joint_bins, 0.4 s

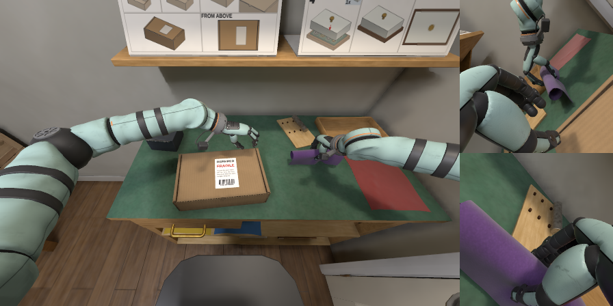R joints 64 85 -74 114 57 -51 81, 522 -330 68, 6 0 -100, 100 3 6, 20, tips 12 16 105, 17 49 106, 5 49 106. L joints 79 42 -69 92 126 -40 -32, 495 -62 144, 2 -39 -92, -3 92 -39, 29, tips 12 -19 104, 18 -60 105, 3 -60 105. Torso joints 220. Base. Head 0 43. Camera 155 -2 537, 62 0 -79, 0 -100 0

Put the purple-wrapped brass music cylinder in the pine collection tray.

129 129 128 128 130 128 126 15 128 128 128 128 128 128 128 128 128 128 128 128 128 128 128 128 91 128 128 128 128 128 128 128 128 128 128 128 128 128 128 128
